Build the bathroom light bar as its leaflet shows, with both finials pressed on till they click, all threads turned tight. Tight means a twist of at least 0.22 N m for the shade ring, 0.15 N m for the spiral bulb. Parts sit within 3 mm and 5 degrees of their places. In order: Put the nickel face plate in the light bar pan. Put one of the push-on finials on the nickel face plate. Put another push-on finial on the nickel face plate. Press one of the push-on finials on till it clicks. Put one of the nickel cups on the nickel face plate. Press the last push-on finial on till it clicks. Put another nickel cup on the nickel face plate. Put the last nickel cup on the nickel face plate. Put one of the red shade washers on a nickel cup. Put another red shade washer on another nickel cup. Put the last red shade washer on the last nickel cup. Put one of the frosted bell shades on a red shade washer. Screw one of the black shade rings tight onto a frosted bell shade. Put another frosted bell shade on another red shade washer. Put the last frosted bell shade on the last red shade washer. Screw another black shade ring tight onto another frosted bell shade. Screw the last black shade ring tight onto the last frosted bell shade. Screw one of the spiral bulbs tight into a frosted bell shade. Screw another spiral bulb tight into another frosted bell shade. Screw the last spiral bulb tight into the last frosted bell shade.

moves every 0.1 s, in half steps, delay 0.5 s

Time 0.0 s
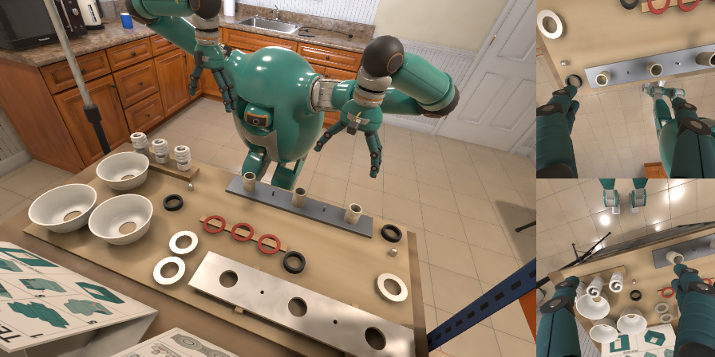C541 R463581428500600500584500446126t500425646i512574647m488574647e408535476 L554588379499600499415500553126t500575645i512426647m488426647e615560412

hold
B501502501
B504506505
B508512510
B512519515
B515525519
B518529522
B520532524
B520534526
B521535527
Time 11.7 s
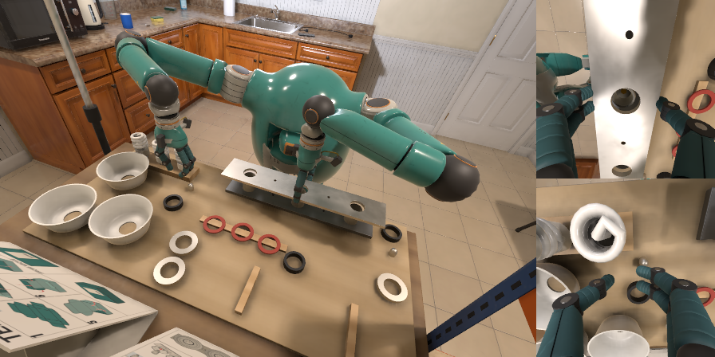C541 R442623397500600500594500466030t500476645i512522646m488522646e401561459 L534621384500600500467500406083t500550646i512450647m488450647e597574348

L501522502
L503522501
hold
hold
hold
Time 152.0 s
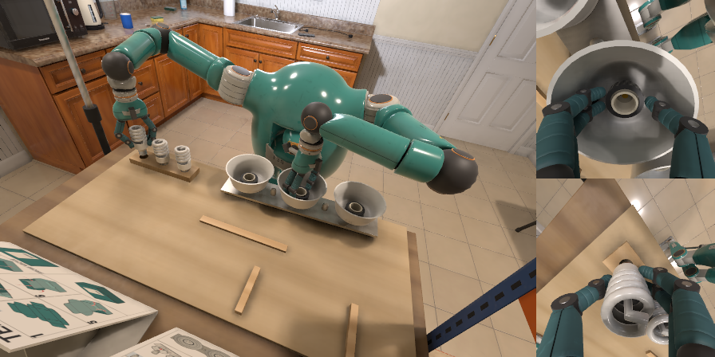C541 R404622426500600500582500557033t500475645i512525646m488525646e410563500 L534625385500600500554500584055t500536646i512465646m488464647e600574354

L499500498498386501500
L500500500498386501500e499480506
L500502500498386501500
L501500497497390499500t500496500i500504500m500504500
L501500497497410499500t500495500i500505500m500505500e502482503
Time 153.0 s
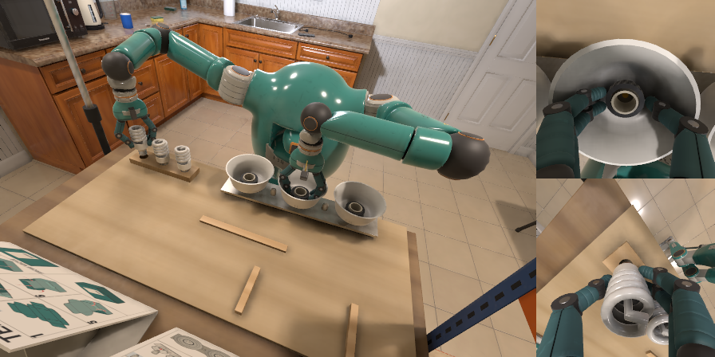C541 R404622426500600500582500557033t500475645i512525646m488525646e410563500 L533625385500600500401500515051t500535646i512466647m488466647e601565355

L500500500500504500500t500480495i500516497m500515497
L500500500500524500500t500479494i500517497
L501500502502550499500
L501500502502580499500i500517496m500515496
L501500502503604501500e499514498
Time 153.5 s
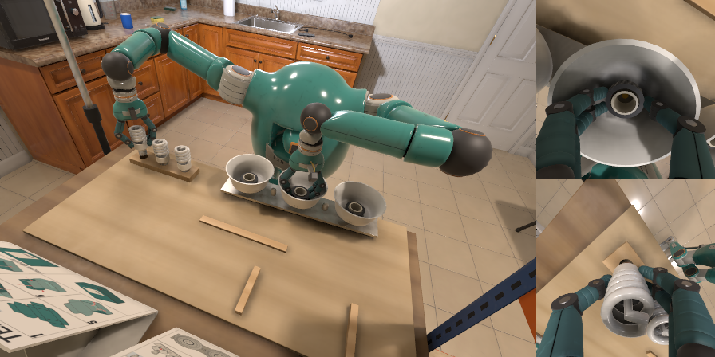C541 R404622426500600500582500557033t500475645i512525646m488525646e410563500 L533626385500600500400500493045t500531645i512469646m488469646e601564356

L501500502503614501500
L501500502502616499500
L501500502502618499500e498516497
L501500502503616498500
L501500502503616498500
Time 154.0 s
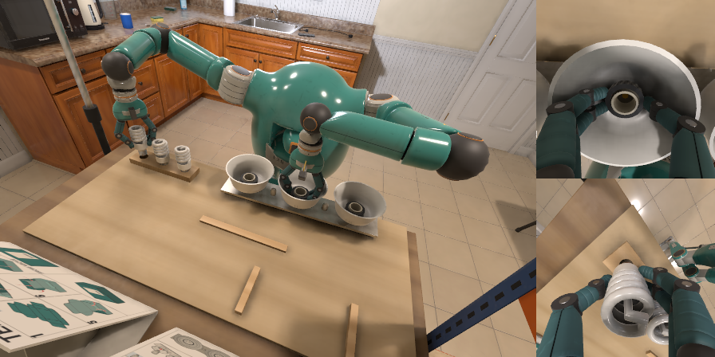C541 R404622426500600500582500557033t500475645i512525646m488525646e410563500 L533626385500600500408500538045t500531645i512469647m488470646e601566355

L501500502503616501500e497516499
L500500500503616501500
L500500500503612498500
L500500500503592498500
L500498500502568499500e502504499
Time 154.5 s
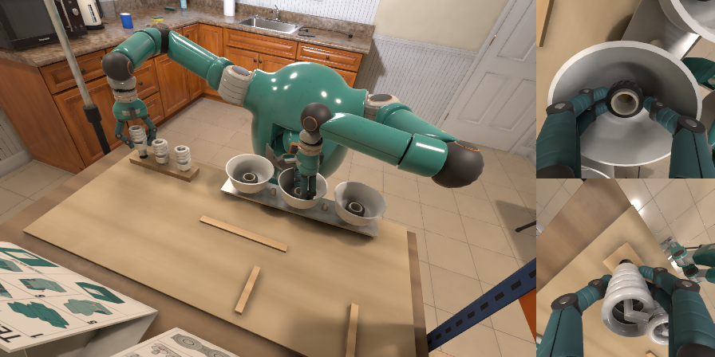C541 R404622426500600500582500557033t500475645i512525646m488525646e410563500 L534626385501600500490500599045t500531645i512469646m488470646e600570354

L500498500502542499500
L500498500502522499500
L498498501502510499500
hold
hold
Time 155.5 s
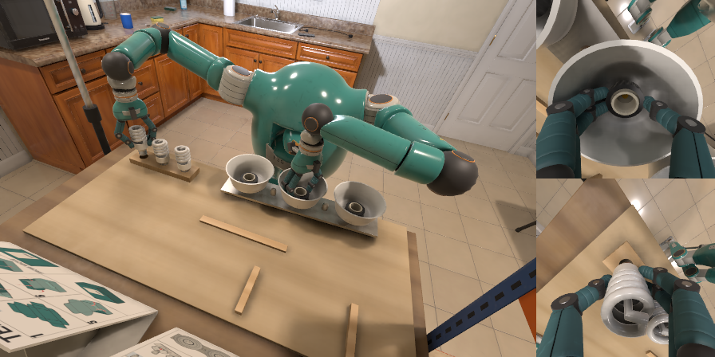C541 R404622426500600500582500557033t500475645i512525646m488525646e410563500 L534626385499600500584501554045t500532645i512469646m488470646e600575354

R566408481500468500500 L500456500i500497500
R594444473500454500500 L503426498
R613476465502444499500 L514410496499496498500m500499500
R621494463502440499500 L553430486500480500500i500499500
R621500463500440500500 L593464475500466500500m500499500e611478528
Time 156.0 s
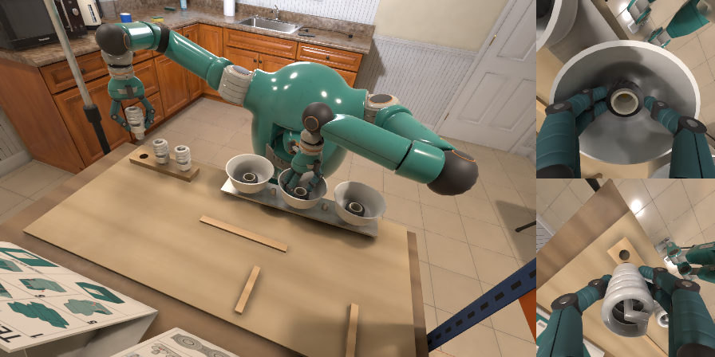C541 R409600425500600500577500564033t500475645i512525646m488525646e408562497 L534624385500600500585500553051t500535646i512466647m488466647e600574354

R625502463500440500500 L614482472500460500500e637486542
R623502464500440500500e501472384 L617488472500460500500e636490557
R621502463501440497500 L614488472502460499500e635492574
R619502464501440497500 L614486472502458499500
R619504464501440497500 L614488472500458500500
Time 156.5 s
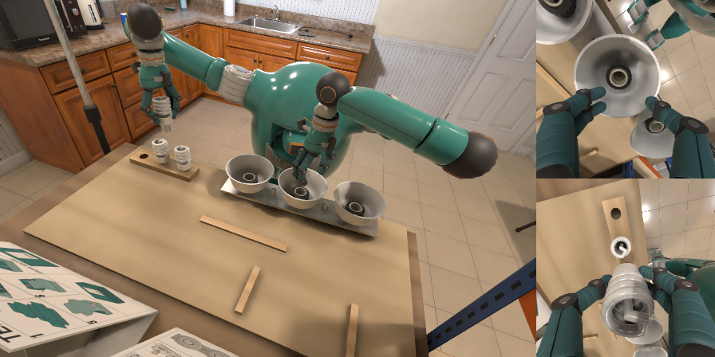C541 R434593417500600500542500591033t500475645i512525646m488525646e404559483 L542607383500600500579500561055t500536646i512465647m488465646e606565356

R621504463500440500500 L614490472500460500500
R622504462500440500500e572476369 L617488472500460500500
R621504463499440498500 L616488471499458498500
R618504462499440498500 L614488472499458498500
R619504461499440498500e601496397 L614488472500460500500
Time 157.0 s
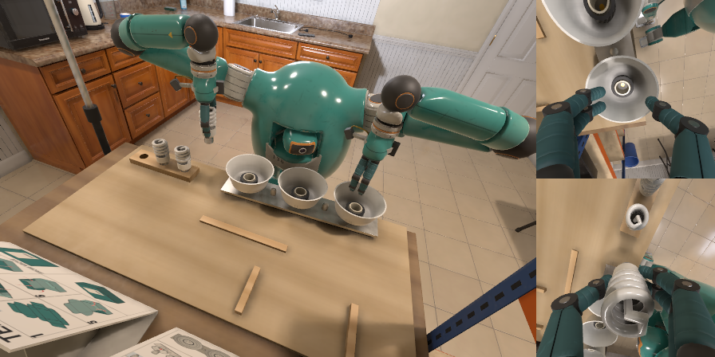C541 R468593406500600500486500599033t500475645i512525646m488525646e406551450 L574603375500600500550500586055t500536646i512464647m488464646e643562374

R621506463499442498500e608498412 L608488473500462500500e519486584
R621504463499442498500e613500425 L596490476500466500500
R618506462500440500500e613508435 L573492481499474498500
R610512465499444498500e607514448 L548496487501482497500
R572540476499464498500 L525498494
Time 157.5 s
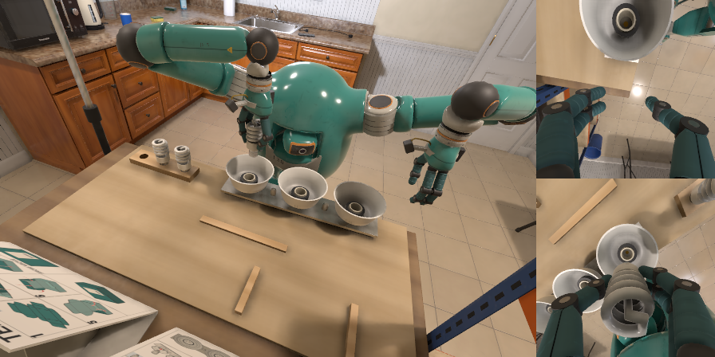C541 R504594395500600500430500571033t500475645i512525646m488525646e432546409 L609600367500600500510500599055t500536646i512464647m488464646e665556413

R531566490499484498500 L506498499499498498500
R507564496
R500548500
R498526501 L500500500
R500510500
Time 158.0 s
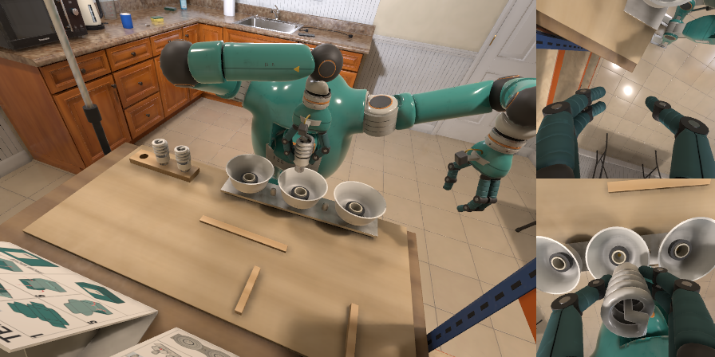C541 R532597386500600500405500531033t500475645i512525646m488525646e457547394 L626598363500600501489499599055t500536646i512464647m488464646e667555422

hold
hold
hold
hold
hold
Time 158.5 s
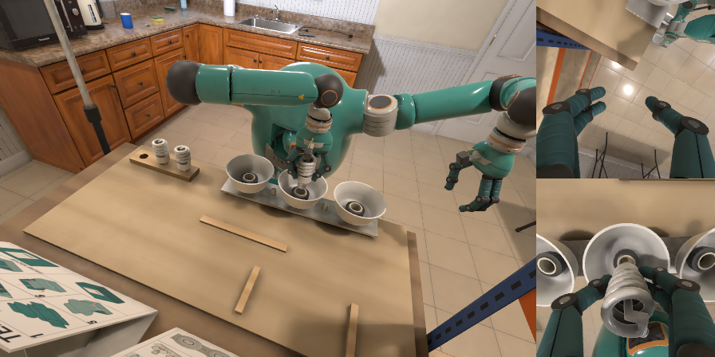C541 R534610385500600500404500528033t500475645i512525646m488525646e460556390 L626598363501600500489500599055t500536646i512464647m488464646e667555423

R497510499e497496502
R496522498e496502500
R499524498e500514496
R500520500e500514496
R500518500
R500518500
R500510500
hold
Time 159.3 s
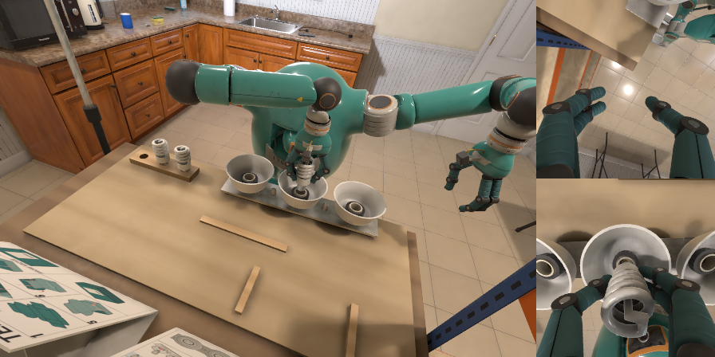C541 R534613385500600500404500528033t500475645i512525646m488525646e460557390 L626598363501600500489500599055t500536646i512464647m488464646e667555422

hold
R498504501500524500500t500519493i500487496
R500504500500552500500
R497504499500582500500e501482506
R497504499500606500500
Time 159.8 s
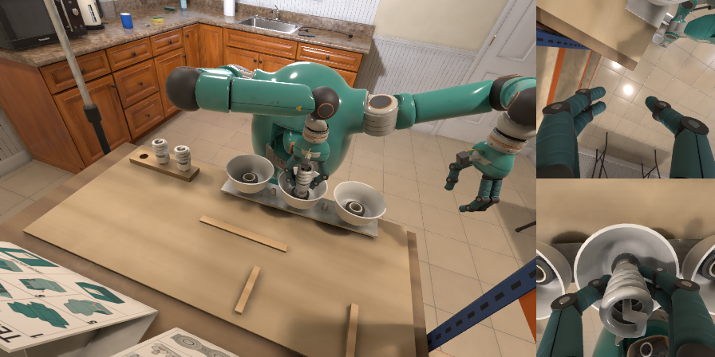C541 R534617385500600500404500528033t500475645i512524646m488525646e460558389 L626598363501600500489500599055t500536646i512464647m488464646e667554422

R497504499500618500500e501472509
R497502499500620500500
R498502501500620500500e506466513
R498502501500618500500
R498502501500620500500
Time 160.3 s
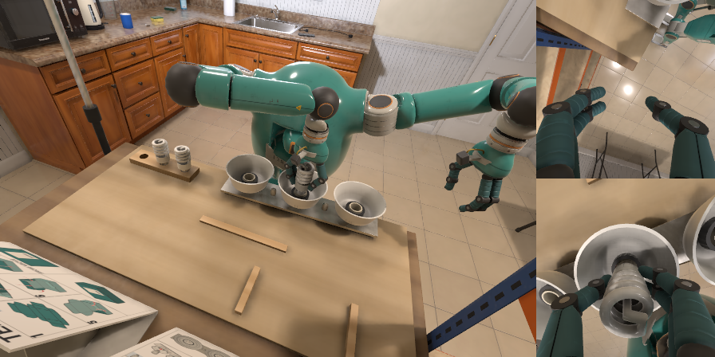C541 R534617385500600500426500567033t500475645i512524646m488525646e460556390 L626597363501600500489500599055t500536646i512464647m488464646e667554423

R498502501500618500500e508470514
R498502501500616500500
R500502500500616500500e511466517
R500502500500618500500
R500502500498618501500e514462519
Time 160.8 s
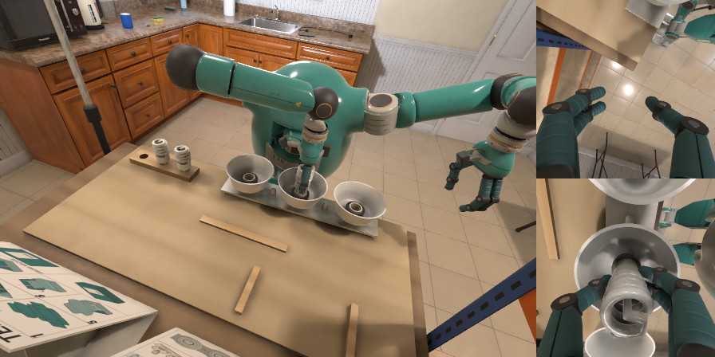C541 R534617385500600500527500596033t500475645i512524646m488525646e460548393 L626597363501600500489500599055t500536646i512464647m488464646e667554423

R500502500500618500500
R499502498500618500500t500520493i500486496m500485496e518462522
R499502498500618500500
R499502498501620502500e524464523
R499500498500618500500
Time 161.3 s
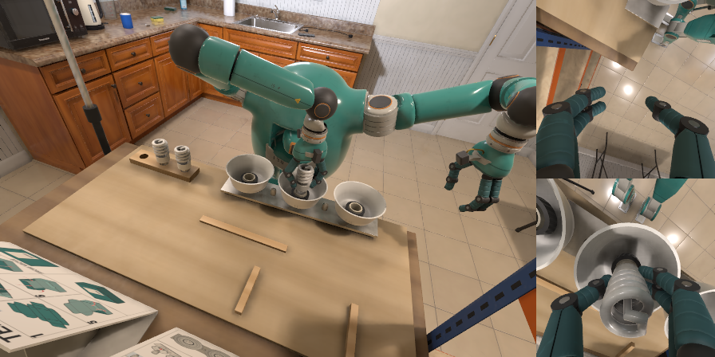C541 R534617385500600500600500509033t500475645i512525646m488525646e463538398 L626597363501600500489500599055t500536646i512464647m488464646e667555423

R499500498498616501500e527462528
R499500498500616500500
R498500497500614500500
R498500497500614500500e517482516
R498500497500612500500e508494505
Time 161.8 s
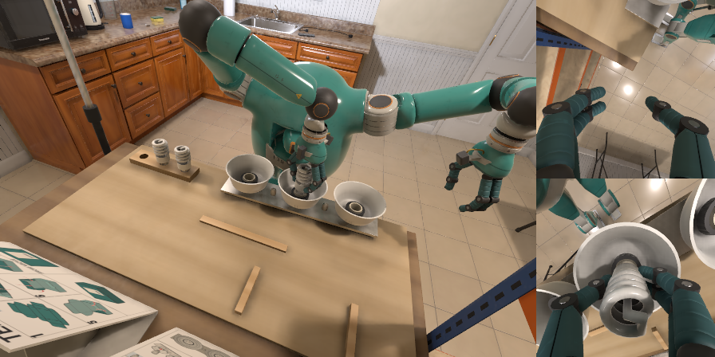C541 R534617385500600500562500422033t500475645i512525646m488525646e467530403 L626598363501600500489500599055t500536646i512464647m488464646e667555422

R498500497500612500500e502500499
R498500497500612500500t500518494i500488497m500487497e498504497
R498500497500596500500t500508498i500495499m500494499e493510493
R498500497500572500500t500499500i500501500m500501500e486518485
R497500499500526500500t500499500i500502500m500502500e484522482
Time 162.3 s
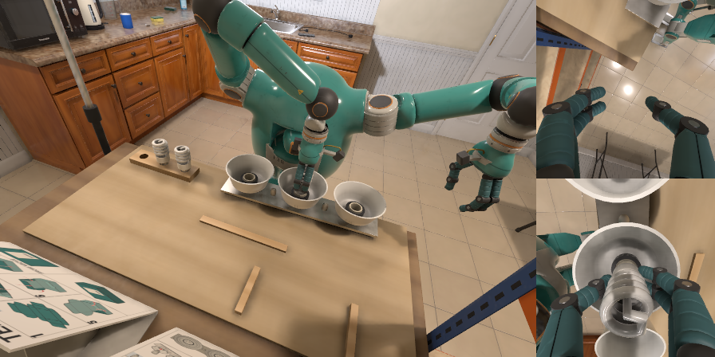C541 R534617385500600500452500412033t500475645i512524646m488525646e473522409 L626597363500600500489500599055t500536646i512464647m488464646e667554423

R497500499500476500500t500498500i500503500m500503500
R498500501501432502500t500497500i500504500m500504500
R499500503501400502500
R500500500500384500500t500499499e478536476
R500500500500380500500t500499500
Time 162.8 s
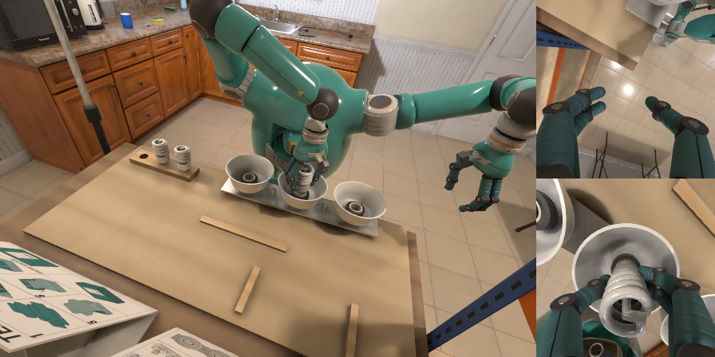C541 R534617385500600500406500466036t500472646i512525646m488526646e472524407 L626597363501600500489500599055t500536646i512464647m488464646e667555422

R498500501500382500500i500501500m500501500e482536478
R498500501502382499500
R500500500502382499500t500499500i500501500e488534481
R499502498500380500500
R500500500500380500500i500501501e491532485
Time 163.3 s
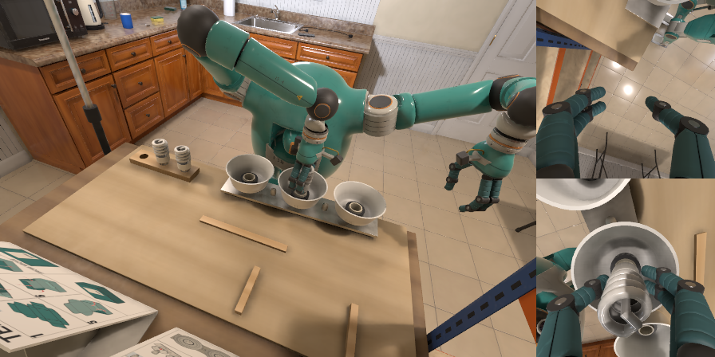C541 R534617385500600500458500409043t500469645i512529646m488530646e466532401 L626598363501600500489500599055t500536646i512464647m488464646e667555422

R500500500500380500500
R500500500500382500500e492530486
R499500498500382500500
R500500500500382500500e495528489
R502502499501382502500
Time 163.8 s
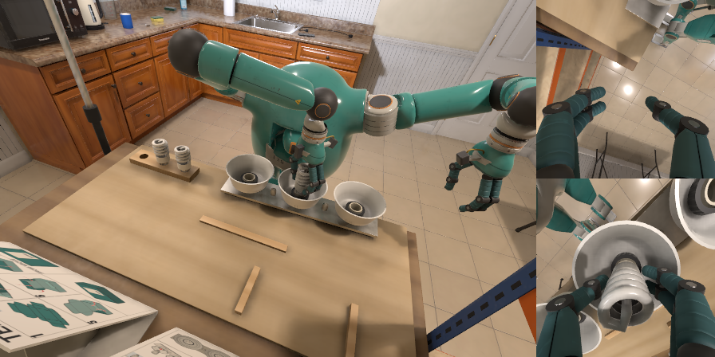C541 R534617385500600500563500422045t500468645i512530646m488530646e462542396 L626598363501600500489500599055t500536646i512464647m488464646e667554423

R502500499500382500500e500526488
R501500497500382500500
R500500500500380500500
R502502499500380500500e504526491
R502500499500380500500
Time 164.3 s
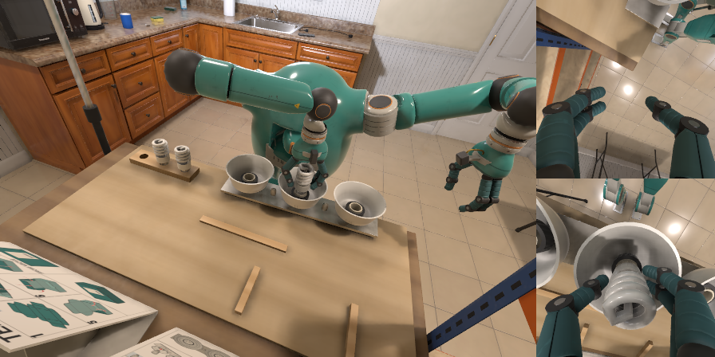C541 R533617385500600500598500522046t500468645i512531647m488530646e460551392 L626598363501600500489500599055t500536646i512464647m488464646e667555422

R501500502500380500500e502512496
R501502502500382500500e499506498
R502500499500382500500t500502500i500498500m500499500
R500500500500380500500t500505500i500494500m500495500
R501500502500380500500e501520494
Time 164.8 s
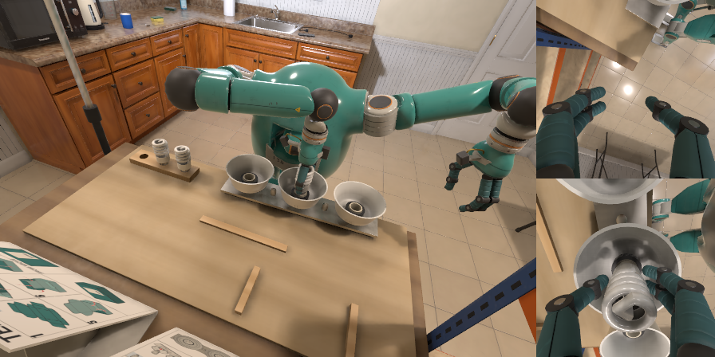C541 R534617384500600500524500597046t500468645i512531647m488530646e459558389 L626597363501600500489500599055t500536646i512464647m488464646e667555422

R501500502500400500500t500505500i500495500m500495500
R501500502500424500500t500504499i500497499
R500500500500454500500t500511497i500491497m500492498
Rt500518494i500486495m500487496
Rt500519494i500485496m500487496
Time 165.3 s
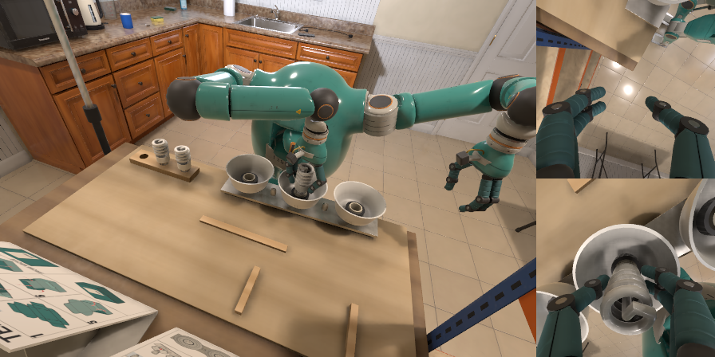C541 R534617385500600500416500555038t500471645i512527647m488527646e460564388 L626598363501600500489500599055t500536646i512464647m488464646e667555422

R500498500500500500500m500486496
Rm500487496
Rt500517494i500487496
Rt500516495i500488497m500488497
Rt500515495m500489497
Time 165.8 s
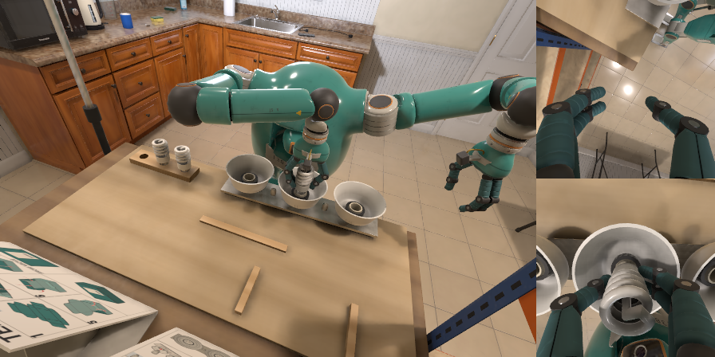C541 R534617385500600500402500521033t500474645i512524646m488525646e460567387 L626598363501600500489500599055t500536646i512464647m488464646e667555422

hold
Rt500514496i500489497
Rm500490497
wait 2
R498498501500524500500t500513496
R500498500500552500500i500490497
R500498500500582500500e500480504
R499498498500606500500
R497498499500616500500
R497498499500618500500e498474508
R499498498500618500500
R499500498500620500500e499468510
R497498499500620500500
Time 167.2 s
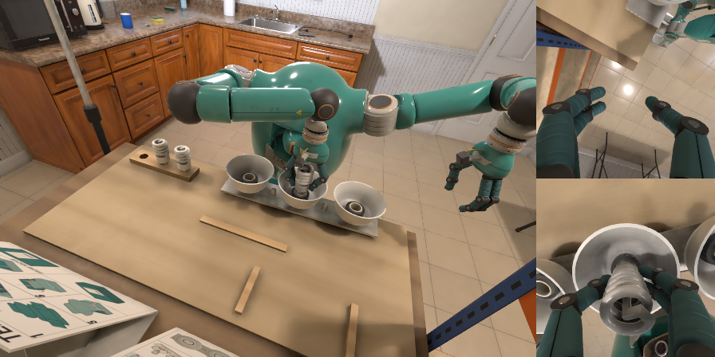C541 R534617385500600500422500562033t500474645i512524646m488525646e460563388 L626598363501600500489500599055t500536646i512464647m488464646e667555422

R498498501500618500500
R498498501500618500500
R497498499500618500500e503468512
R498498501500618500500
R498500501498620501500
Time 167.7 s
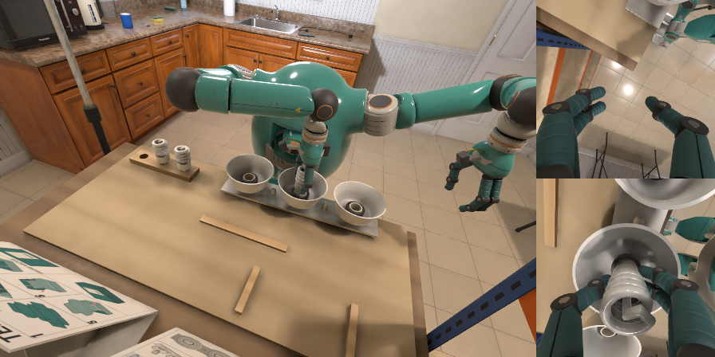C541 R534618385500600500510500600033t500474645i512525646m488525646e460558389 L626598363501600500489500599055t500536646i512464647m488464646e667555422

R498500501500620500500e504468514
R500498500500618500500
R499498498500620500500
R499498498500620500500e511464517
R499500498500620500500
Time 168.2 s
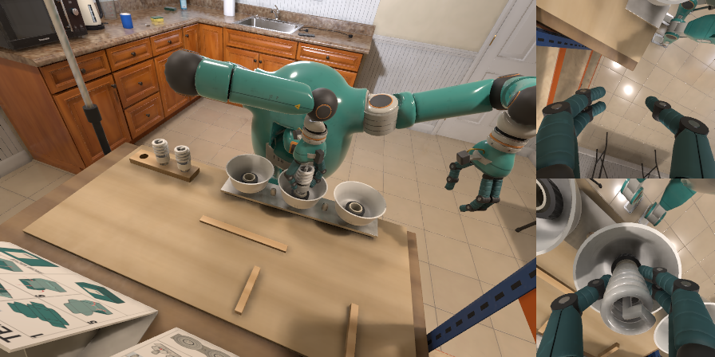C541 R534618385500600500593500536034t500474645i512525646m488525646e460550392 L626597363500600500489500599055t500536646i512464647m488464646e667554423

R499500498500618500500e515460521
R499498498500618500500
R499500498498620501500
R499500498498620501500t500514495i500489497m500489497
R499498498500618500500e520462525
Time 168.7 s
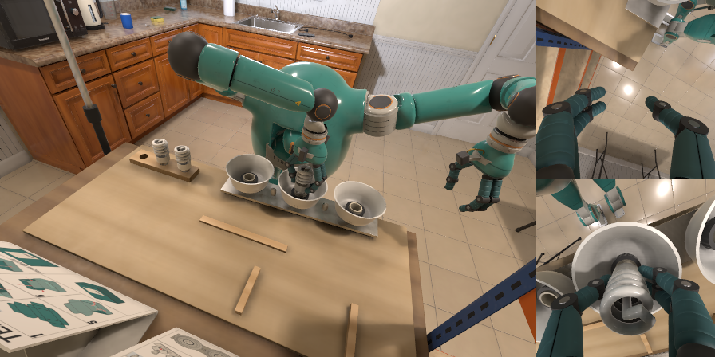C541 R534618385500600500574500432034t500474645i512525646m488525646e462542396 L626597363501600500489500599055t500536646i512464647m488464646e667555423

R499498498500620500500
R499500498500614500500t500512497i500491498m500492498
R497498499500594500500t500504499i500497499m500497499e510484513
R497498499500564500500t500499500i500501500m500501500
R499500498500512500500t500498500i500503500m500503500
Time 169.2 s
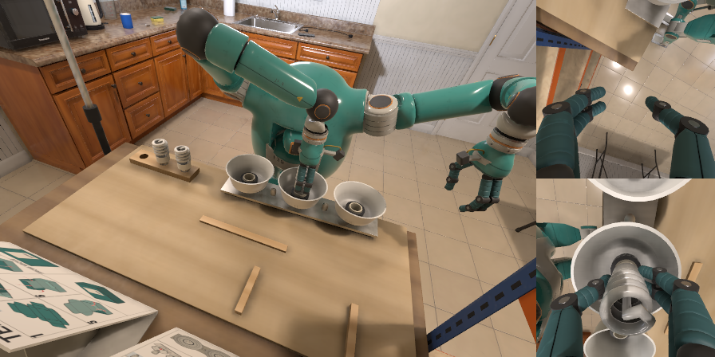C541 R534618385500600500473500404033t500474645i512524646m488525646e466533401 L626598363501600500489500599055t500536646i512464647m488464646e667555422

R500500500500460500500t500498500i500504500m500504500
R498500501500420500500t500498500i500504500m500504500
R498500501500394500500t500498500
R498500501500384500500e481536477
R499500503500380500500i500502500m500501500
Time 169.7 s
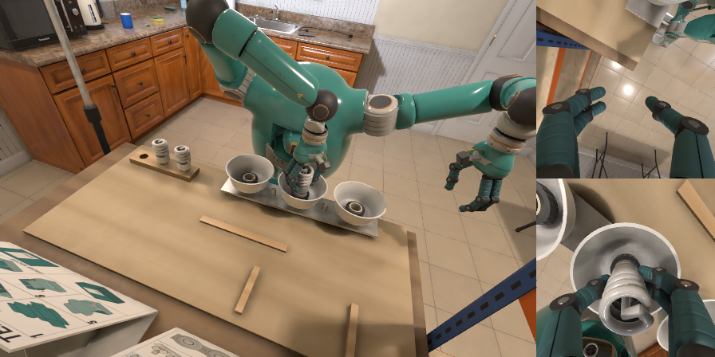C541 R534618385500600500407500463036t500472646i512524646m488525646e470526406 L626598363501600500489500599055t500536646i512464647m488464646e667555422

R501500502500380500500m500501500e483534480
R500502500501380502500t500499500
R499500498501380502500e488534481
R499500498500382500500
R500500500500382500500e491532485
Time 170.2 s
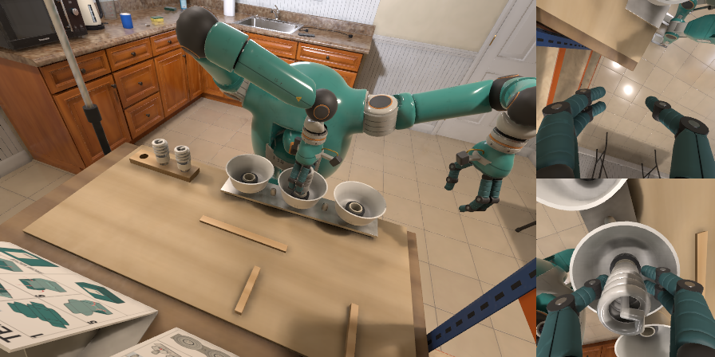C541 R534618385500600500456500410043t500469646i512529646m488529646e465533400 L626598363501600500489500599055t500536646i512464647m488464646e667555422

R498502501500382500500
R500500500500380500500e493528488
R499500498501382502500
R502500499501382502500
R502500499502380499500e495530489
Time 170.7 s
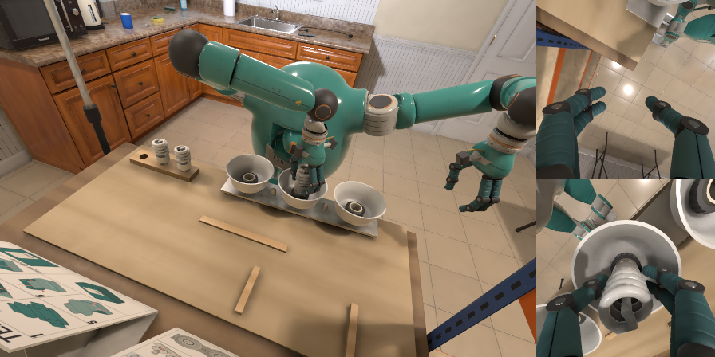C541 R534618385500600500562500421045t500468645i512531646m488530646e462543395 L626597363501600500489500599055t500536646i512464647m488464646e667554423

R500500500502382499500
R500500500500380500500e501528490
R502500499500380500500
R502500499500382500500e500522493
R502500499500382500500
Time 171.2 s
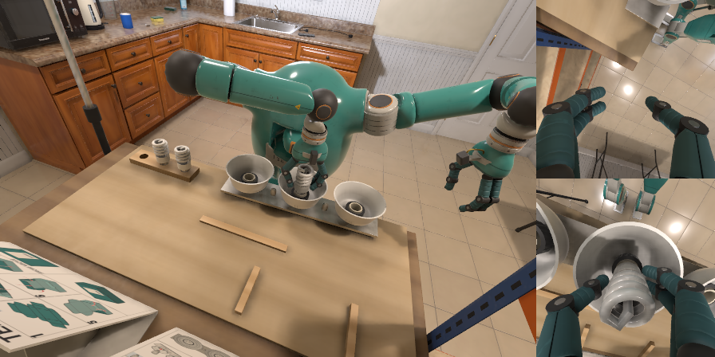C541 R533618385500600500598500521045t500468645i512531646m488530646e460552391 L626598363501600500489500599055t500536646i512464647m488464646e667554423

R500500500500382500500e502512496
R501502502500380500500e501508497
R501500502500380500500t500504500i500496500m500496500
R501500502500382500500t500505500i500495500
R500498500500384500500t500505500i500495500m500496500e501522494
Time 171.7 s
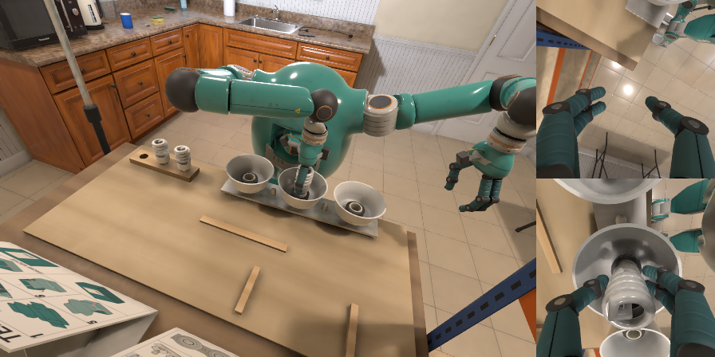C541 R534618385500600500525500597045t500468645i512531646m488530646e459559389 L626597363501600500489500599055t500536646i512464647m488464646e667555423

R500500500500406500500t500501500i500499500m500500501
R501500502500432500500t500506498i500497499m500496499
R501502502500462500500t500514496i500491498m500490498
Rt500518494i500487496m500487496
hold
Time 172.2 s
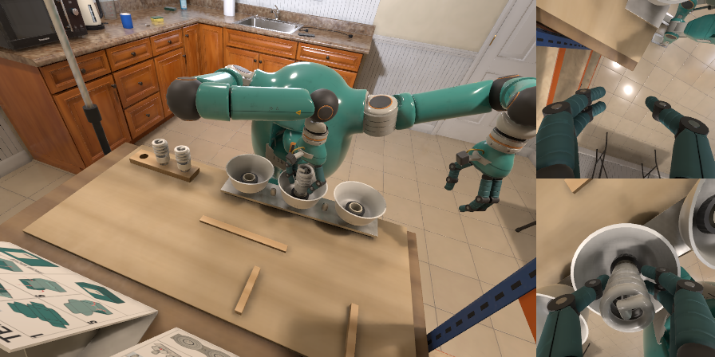C541 R534618385500600500424500565040t500471646i512528646m488528646e460564387 L626598363501600500489500599055t500536646i512464647m488464646e667555422

Rt500518494i500487496m500487496
R498498501500504500500
R500500500500524500500t500519494i500486497m500486497e499488503
R500500500500552500500t500520493i500486496m500486496
R497500499500582500500
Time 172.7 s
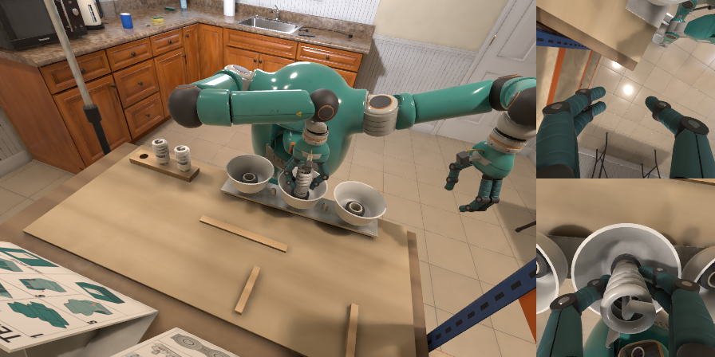C541 R534618385500600500401500517034t500474645i512525646m488525646e460567387 L626598363501600500489500599055t500536646i512464647m488464646e667555423

R497500499500606500500t500518494e499480506
R497500499500616500500t500517494i500487496m500487496
R497500499500620500500e498472508
R497500499500620500500t500516495i500488497
R500500500500620500500m500488497
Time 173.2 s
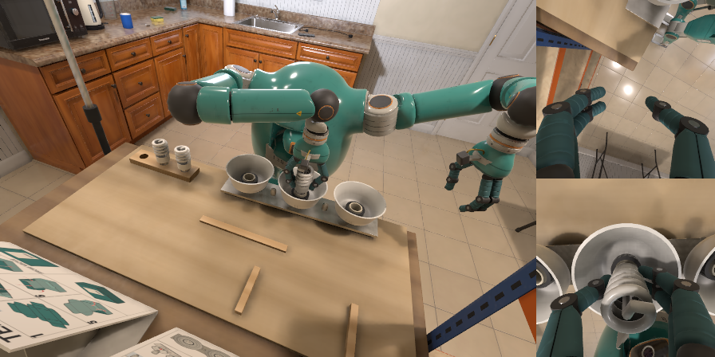C541 R534618385500600500407500536033t500475645i512524646m488525646e460566387 L626597363501600500489500599055t500536646i512464647m488464646e667554423

R500500500500618500500e498474508
R497500499498618501500
R498500501498620501500
R500500500500620500500e501472509
R499500498500620500500t500515496i500488497m500488497
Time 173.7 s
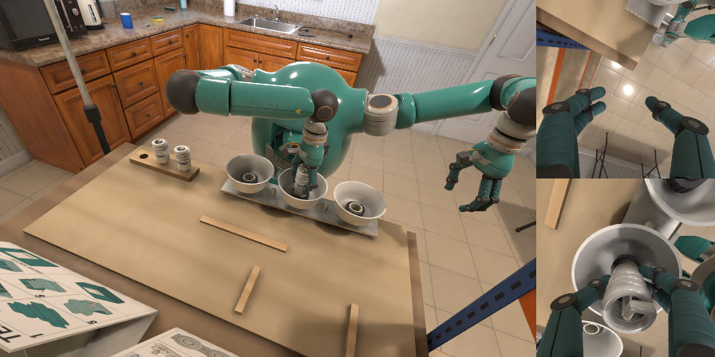C541 R534618385500600500497500600033t500475645i512524646m488525646e460559389 L626598363501600500489500599055t500536646i512464647m488464646e667554423

R499502498500618500500i500489497e506468513
R500502500498620501500t500514496m500489497
R500500500498622501500t500513496
R499500498500618500500t500512496i500490497m500490497e506470513
R499502498500618500500
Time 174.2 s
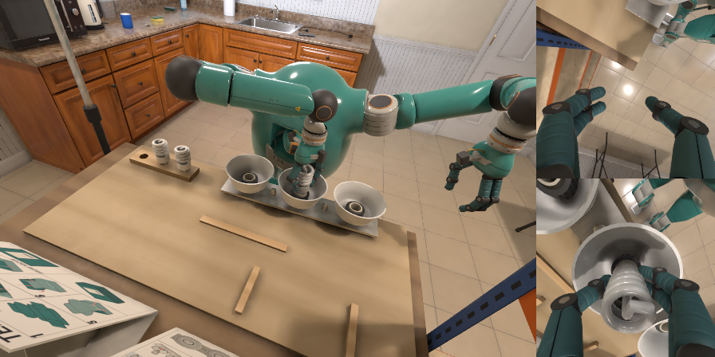C541 R534618385500600500582500557033t500475645i512525646m488525646e460553391 L626597363500600500489500599055t500536646i512464647m488464646e667554423

R499502498500620500500i500491498m500491498e512462519
R499502498500622500500
R499500498498620501500t500514496i500490498m500490498
R499502498498618501500i500490497e517464520
R499502498500620500500m500490497
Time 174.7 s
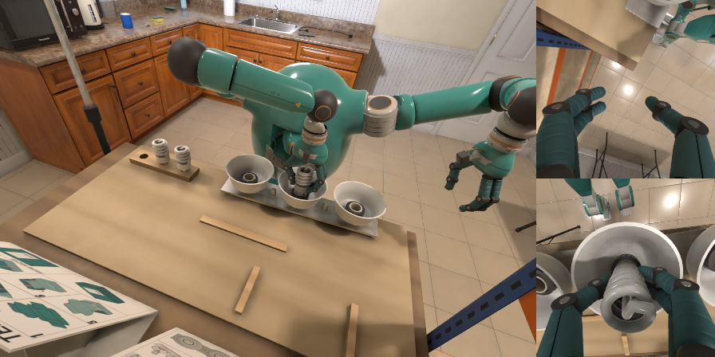C541 R534618385500600500587500452033t500474645i512525646m488525646e461545395 L626597363500600500489500599055t500536646i512464647m488464646e667555422

R499502498500620500500t500513496e519462523
R499502498500620500500
R499502498500616500500t500510497i500493498m500493498e526462526
R499502498500596500500t500503499i500498499m500498499
R497500499500566500500t500499500i500501500m500501500
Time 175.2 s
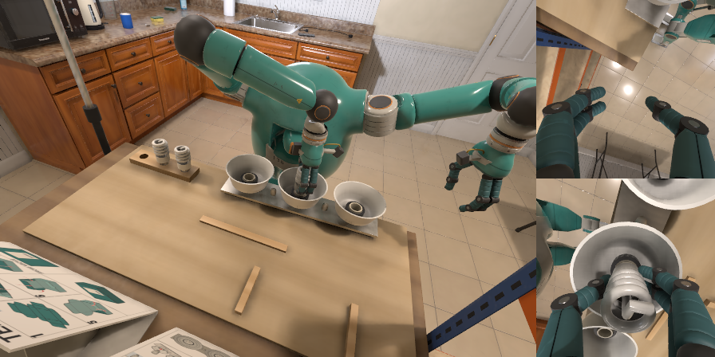C541 R534619385500600500484500401033t500474645i512524646m488525646e466533401 L626597363501600500489500599055t500536646i512464647m488464646e667555422

R497500499500514500500t500498500i500502500m500502500
R500500500501466502500t500498500i500504500m500503500
R500502500501430502500t500497500i500505500m500505500e488520484
R498502501500408500500
R498500501500398500500i500502500m500502500
